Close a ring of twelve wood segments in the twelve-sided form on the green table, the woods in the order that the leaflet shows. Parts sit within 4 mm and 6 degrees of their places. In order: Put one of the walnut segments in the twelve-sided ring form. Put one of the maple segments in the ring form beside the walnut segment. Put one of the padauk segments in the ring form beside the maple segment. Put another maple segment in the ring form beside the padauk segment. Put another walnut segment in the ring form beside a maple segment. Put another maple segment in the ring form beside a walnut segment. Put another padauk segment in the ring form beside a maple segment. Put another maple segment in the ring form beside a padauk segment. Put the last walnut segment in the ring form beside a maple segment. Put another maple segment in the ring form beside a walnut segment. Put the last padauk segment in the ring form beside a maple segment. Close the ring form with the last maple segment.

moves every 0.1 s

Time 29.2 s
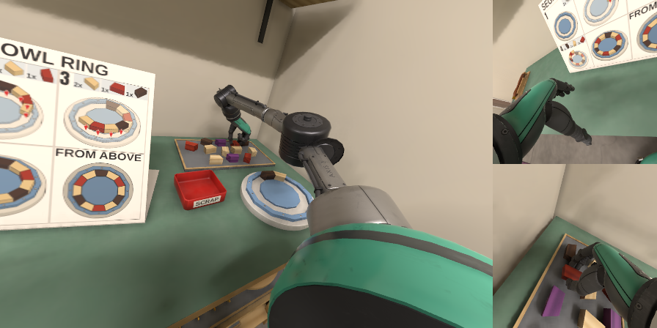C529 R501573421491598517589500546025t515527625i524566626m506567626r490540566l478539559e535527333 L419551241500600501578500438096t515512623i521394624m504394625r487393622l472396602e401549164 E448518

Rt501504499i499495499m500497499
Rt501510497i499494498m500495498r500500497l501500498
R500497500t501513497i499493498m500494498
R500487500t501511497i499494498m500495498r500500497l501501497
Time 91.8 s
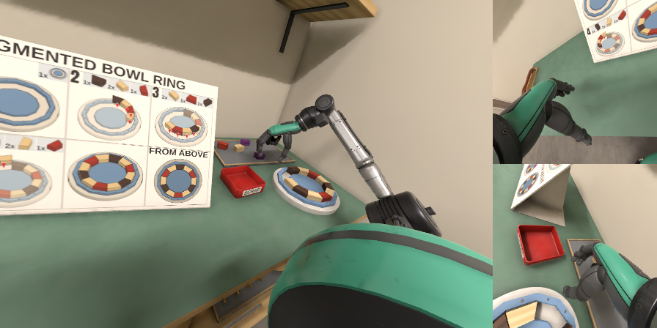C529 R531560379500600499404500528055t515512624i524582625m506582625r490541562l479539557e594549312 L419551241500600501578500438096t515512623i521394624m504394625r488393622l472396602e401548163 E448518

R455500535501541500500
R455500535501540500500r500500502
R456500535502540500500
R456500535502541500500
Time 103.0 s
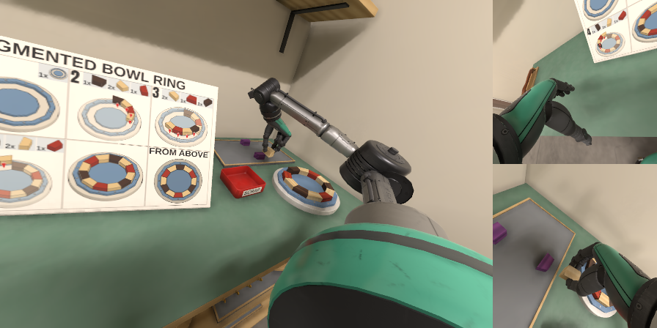C529 R535560394499600500588500547022t515527624i524564626m507565625r490543557l478542552e575530325 L419551241500600501578500438096t515512623i521394624m504394625r488393622l472396602e401548164 E448518

R507500496499511499500r500499501l501499501e497485498
R506499496499511500500t501509498i499495499m500496499e497486498
R508500494499514500500t501512497i499494498m499495498r500501499l500501500e496482497
R513500490500524500500t501513497m499494498l500501499e493473495
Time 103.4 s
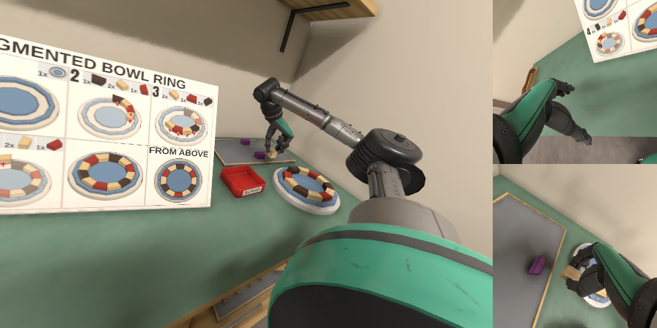C529 R539560392500600500595500530022t515528624i524564626m507565625r490542558l479541552e574523324 L419551241500600500578500438096t515512623i521394624m504394625r487393622l472396602e401548164 E448518

R518499487500533499500i499493498e488467494
R521498486500538499500l500500499e485468493
R521499486499538500500e484472494
R520500486499538500500e485478495
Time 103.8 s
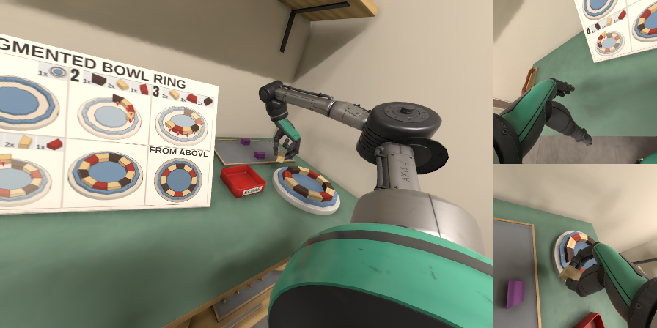C529 R547560387500600500598500480022t515528624i524564625m506565625r490543557l478542551e569510321 L419551241500600500578500438096t515512623i521394624m504394625r487393622l472396602e401548164 E448518

R518501487499534500500t501511497m500495498r499500499e487483497
R514506490499525499500e490491498
R509509493499516500500e494495499
R504507497499508500500
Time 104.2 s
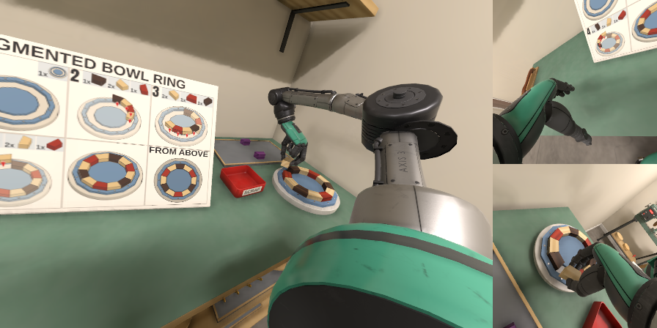C529 R553562382500600500583500444022t515528624i524564625m506564625r489543556l478542551e565505320 L419551241500600500578500438096t515512623i521394624m504394625r487393622l472396602e401548164 E448518

Rt501510498i499495499
hold
hold
Rm500496499
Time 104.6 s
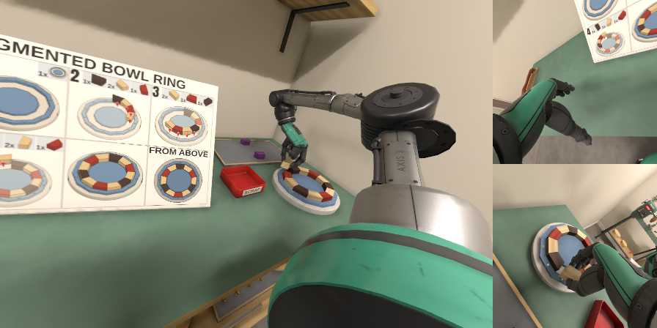C529 R553563382500600500582500442022t515528624i524564626m506564625r489543556l478542551e565505320 L419551241500600501578500438096t515512623i521394624m504394625r487393622l472396602e401548164 E448518

Rt500509498
hold
Rt500508498
R501500500501500500500i499496499m500496499
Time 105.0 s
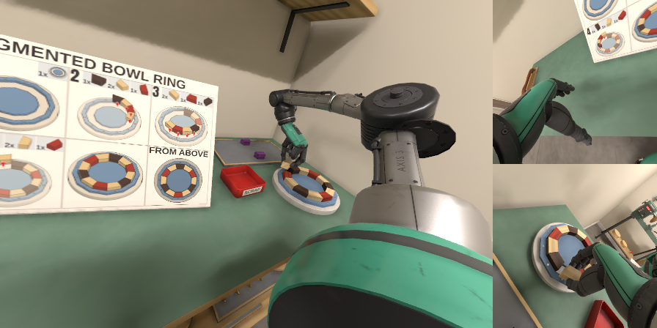C529 R553563382500600499582500443022t515528624i524564626m506565625r489543556l478542551e565505320 L419551241500600500578500438096t515512623i521394624m504394625r487393622l472396602e401548164 E448518

R502501500502500499500t501507499
R502503500503500498500m500497499e499494497
R502506500i500496499r500500501e496494498
R501507500l501500501e496496499
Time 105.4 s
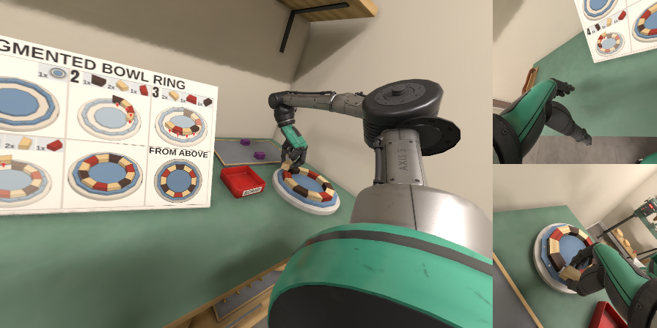C529 R554564383501600503582500443022t515527625i523564626m507565625r489543556l478542551e564504320 L419551241500600501578500438096t515512623i521394624m504394625r487393622l472396602e401548164 E448518

R502508499t501506499i500497499e497498499
R503506498t501505499m500498499r500500501l501499501e499496498
R505504496r500499502l500499502e500495496
R505501496e500493495
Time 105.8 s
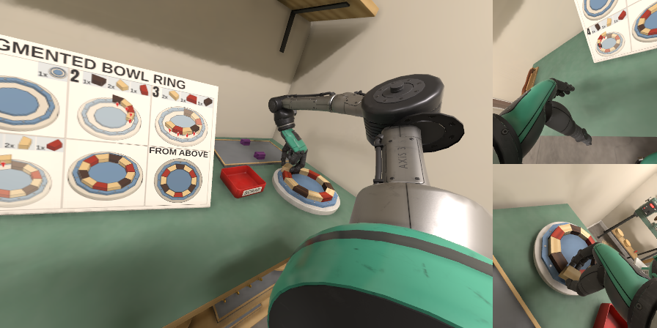C529 R555567382502600503582500443023t515527625i524564625m507565625r490542558l478541552e564502319 L419551241500600501578500438096t515512623i521394624m504394625r487393622l472396602e401548163 E448518

R505501496e499494496
R504501497t500506498e499494496
R503504498t500507498l501500500e497496498
R501505500e496498500
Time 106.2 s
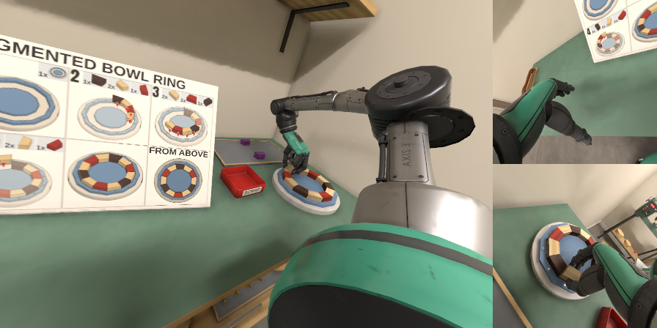C529 R557568381501600503582500443023t515527624i524564625m507565625r490542559l478540554e563500318 L419551241500600501578500438096t515512623i521394624m504394625r487393622l472396602e401548164 E448518

R500505500t501509498i499496499m499496499r500500499e497500501
R500504500t501510498i499495499m499495498r500501498l500501499e499501500
R500503500t501511498l500501498
Rm500495498r500501498
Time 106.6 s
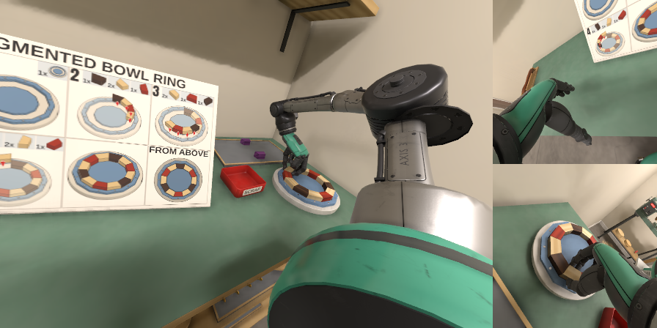C529 R557570381502600502582500443022t515528624i523564626m506565625r490542558l478541553e562500318 L419551241500600500578500438096t515512623i521394624m504394625r487393622l472396602e401548164 E448518

Rt501509498
Rt501508498m500496499
Rt501505499i500497499m500497499
Rt500501500i500499500m500499500
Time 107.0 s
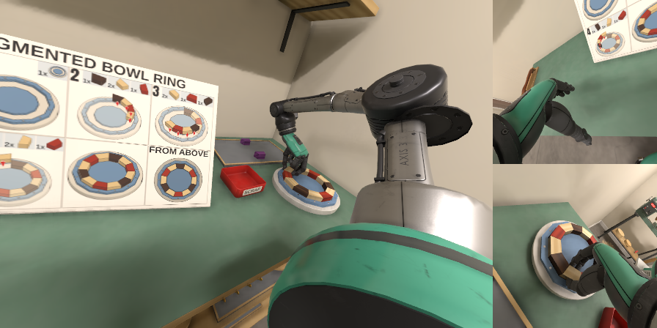C529 R557570381502600503582500443022t515527625i524564626m506565625r490543557l478541552e562500318 L419551241500600501578500438096t515512623i521394624m504394625r487393622l472396602e401548164 E448518

R500501499t500499500i500501500m500501500
Rt500499500i500502500m500502500
R500497500t500498500i500503500m500502500
R500484500t499498500i500503500m500503500
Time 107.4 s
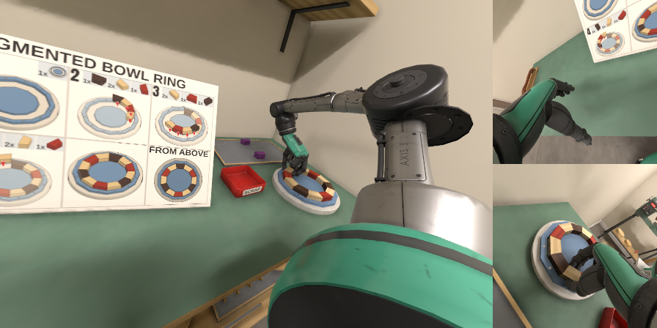C529 R557570381501600503582500443026t515526625i524566626m506567625r490543557l478541552e562500318 L419551241500600501578500438096t515512623i521394624m504394625r487393622l472396602e401548164 E448518

R500468500t500494500i500507500m500507500r500499502l500500501
R500451497t500489500i500511500m500512500r500500504l500499504
R500442493t500487500i500513500m500513500r500499504l500499503
R498442485l501498505e498478481
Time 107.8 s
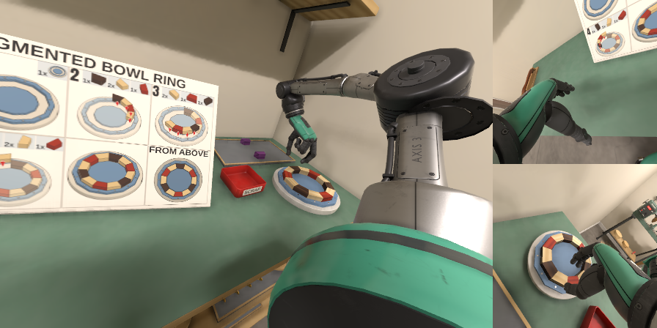C529 R557552379501600503582501443047t515516625i524577626m506578625r490542560l478541555e562495314 L419551241500600500578500438096t515512623i521394624m504394625r487393622l472396602e401548164 E448518

R497452475r500497504e503477476
R495471463r500498504l501499504e511478470
R494487457l500500502
R495496462r500500502l500500502
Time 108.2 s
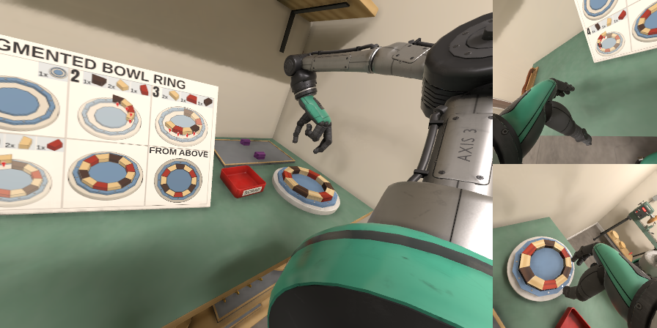C529 R555538366501600503582501443056t515511625i524582626m506582625r490540564l479539559e566486302 L419551241500600500578500438096t515512623i521394624m504394625r487393622l472396602e401548164 E448518

R497499473
R499501486499500500500r500500501
hold
hold
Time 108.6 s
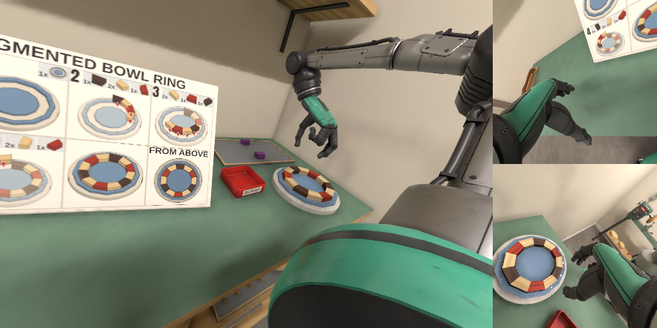C529 R554538358502600503582501443056t515511625i524582626m506582625r490540566l478539560e569484297 L419551241500600500578500438096t515512623i521394624m504394625r487393622l472396602e401548164 E448518

hold
hold
hold
hold
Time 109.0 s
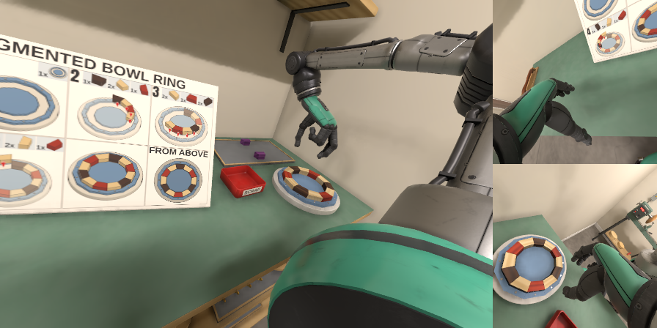C529 R554538358501600503582500443056t515511625i524582626m506582625r490540566l478539560e569484297 L419551241500600501578500438096t515512623i521394624m504394625r487393622l472396602e401548164 E448518

hold
hold
hold
hold
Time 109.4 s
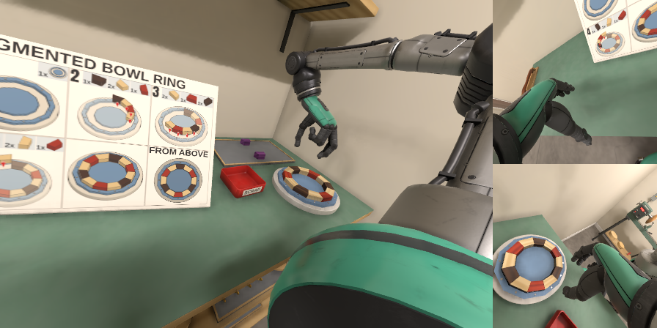C529 R554538358501600503582500443056t515511625i524582626m506582625r490540566l478539560e569484297 L419551241500600501578500438096t515512623i521394624m504394625r487393622l472396602e401548164 E448518

hold
hold
hold
hold
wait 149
done
